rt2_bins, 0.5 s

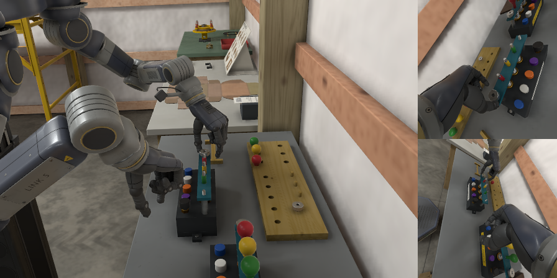R 363 -295 212, 0 0 -100, 46 89 0, 15, tips 15 25 124, 16 68 126, 6 43 74, -10 40 66, -22 39 60. L 461 68 126, 0 0 -100, -79 61 0, 30, tips 20 -13 125, 15 -71 125, 7 -43 74, -10 -40 66, -22 -39 60. Base. Camera 482 -848 598, -2 90 -43, 100 1 -4

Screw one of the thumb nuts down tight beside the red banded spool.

0 128 128 128 128 128 128 215 128 128 128 128 128 128 128 128 128 128 128 128 128 128 128 110 130 128 128 128 205 206 128 128 128 128 130 128 128 128 128 128 128 128 128 128 128 128 128 128
